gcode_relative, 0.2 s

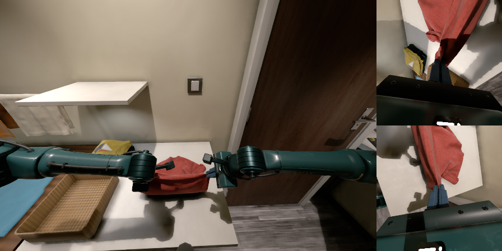R 439 -93 175, 44 36 -83, 88 1 47, 2. L 441 169 176, 51 30 -81, -84 0 -54, 3. Base. Head -1 31. Camera 119 -2 596, 85 -2 -52, -2 -100 0

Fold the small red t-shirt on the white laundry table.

T1 G91 G1 X-19.9 Y-0.1 Z-19.1 A-1.6 B0.8 C-0.9 S0.6
T2 G91 G1 X-18.4 Y1.2 Z-18.4 A-3.0 B1.2 C-1.3 S0.0
